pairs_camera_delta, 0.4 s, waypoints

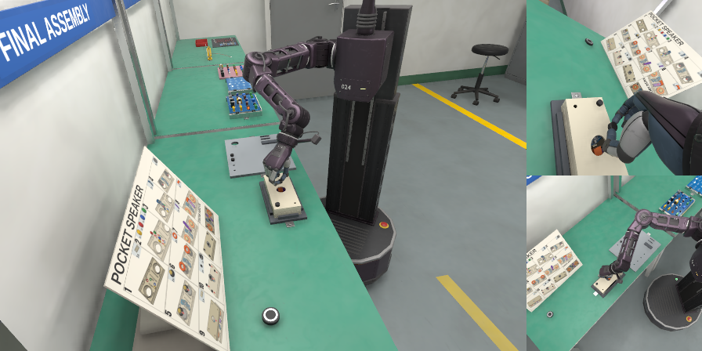R 48 23 953, 5 83 56, -67 44 -60, 4, tips 14 26 90, 15 49 91, 5 36 58, -8 35 51, -18 34 46. Base. Camera 624, -5 -83 -56

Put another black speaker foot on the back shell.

position x=+40 y=+47 z=-30 rotation rx=-0.1 ry=-1.1 rz=-0.7 grip=-3 thumb thumb_x=+0 thumb_y=+1 thumb_z=+0 index index_x=+0 index_y=-2 index_z=-1 middle middle_x=+0 middle_y=+0 middle_z=+0 ring ring_x=+0 ring_y=+0 ring_z=+0 little little_x=+0 little_y=+0 little_z=+0 | base forward=+0 left=+0 turn_left=+0.0
